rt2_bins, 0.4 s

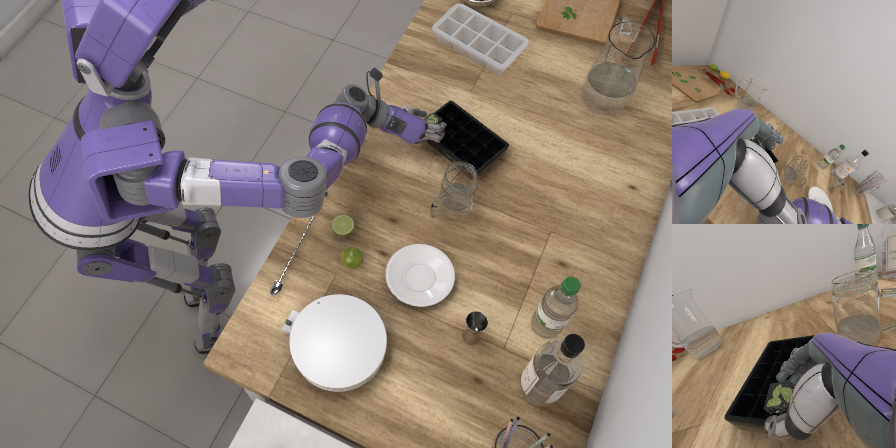R 720 -110 56, 73 31 -61, 39 -92 0, 43, tips 15 18 125, 24 77 125, 6 77 125, -10 40 66. L 502 64 411, -16 -89 -42, -99 13 10, 96, tips 15 12 123, 21 -106 124, 4 -106 125, -13 -107 122. Camera 265 -993 1336, 10 47 -88, 95 -31 -5

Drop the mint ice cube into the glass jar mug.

0 128 128 128 128 128 128 173 128 134 128 128 122 128 127 127 128 128 128 128 128 128 128 128 128 128 0 128 128 128 128 128 128 128 128 128 128 128 128
